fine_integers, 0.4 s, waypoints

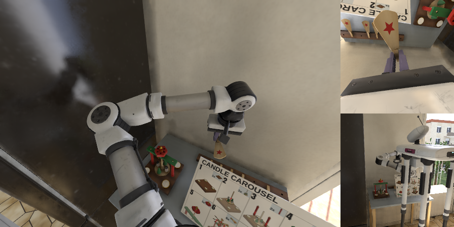R 638 -44 1116, 24 3 -97, -13 99 0, 11. Base. Camera 253 29 1484, 77 27 -58, 33 -94 0
63777,-4357,111605,-1854,28970,173,1074,0,0,0

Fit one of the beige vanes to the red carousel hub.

60565,10637,107686,-3992,28745,475,0,-21,-1,1
